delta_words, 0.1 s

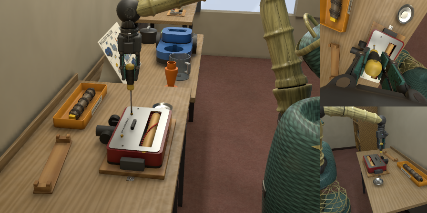R -101 538 1355, 0 100 -1, 100 0 -2, 31. Camera 744, 1 44 90, 100 -2 0

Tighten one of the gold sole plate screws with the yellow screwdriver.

R down 2 tipaway 0 close 10
